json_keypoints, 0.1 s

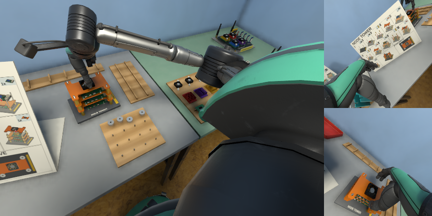R 538 -183 141, 4 -1 -100, 98 -18 4, 69, tips 15 5 124, 24 88 126, 7 89 125, -10 40 66, -21 39 60. L 383 372 213, 0 0 -100, -88 48 0, 96, tips 15 12 123, 21 -106 124, 4 -106 125, -13 -107 122, -28 -104 102. Base. Head -46 46. Camera 111 -58 484, 38 -50 -78, -71 -70 9
{"right": {"points": [533.5, -181.4, 261.3, 494.4, -174.4, 139.7, 581.6, -190.7, 143.1], "thumb": [14.9, 4.8, 124.4], "index": [24.0, 88.5, 125.5], "middle": [6.7, 88.7, 125.5], "ring": [-9.7, 40.1, 65.8], "little": [-21.1, 38.7, 59.9]}, "left": {"points": [383.5, 371.5, 333.1, 332.1, 399.2, 213.3, 434.2, 344.0, 213.0], "thumb": [15.1, 12.0, 123.1], "index": [21.1, -105.7, 124.2], "middle": [4.0, -106.2, 125.3], "ring": [-12.5, -106.9, 121.5], "little": [-28.1, -104.4, 102.2]}, "base": [0.0, 0.0, 0.000], "head": [-0.799, 0.804]}

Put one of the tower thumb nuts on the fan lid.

{"right": {"points": [531.1, -181.0, 261.9, 493.1, -174.1, 140.3, 578.1, -190.4, 143.6], "thumb": [15.0, 7.3, 124.4], "index": [24.0, 86.1, 125.5], "middle": [6.7, 85.8, 125.5], "ring": [-9.7, 40.1, 65.7], "little": [-20.9, 38.6, 59.9]}, "left": {"points": [383.3, 371.4, 333.4, 331.9, 399.1, 213.6, 433.9, 344.0, 213.3]}}
